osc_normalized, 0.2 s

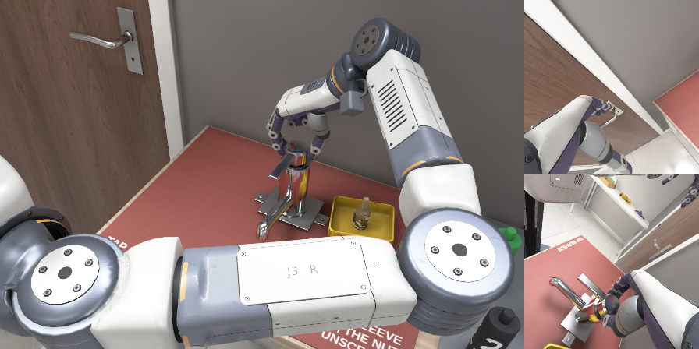R 490 -263 995, 1 1 -100, -11 99 1, 31, tips 14 24 124, 20 70 125, 4 69 125, -10 43 56, -22 42 51. L 449 142 1218, 0 0 -100, -100 0 0, 96, tips 15 12 123, 21 -106 124, 4 -106 125, -13 -107 122, -28 -104 102. Camera -84 -478 1487, 67 32 -67, 45 -89 3

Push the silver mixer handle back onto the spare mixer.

[0.001, 0.004, -0.041, 0.000, 0.000, 0.000, 0.67, 0.000, 0.000, 0.000, 0.000, 0.000, 0.000, -0.003, -0.001, 0.006, 0.000, 0.000, 0.000, 0.000, 0.000, 0.000, 0.000, 0.000, 0.000, 0.000, 0.000, 0.000, -1.00, 0.000, 0.000, 0.000, 0.000, 0.000, 0.000, 0.000, 0.000, 0.000, 0.000, 0.000, 0.000, 0.000, 0.000, 0.000]
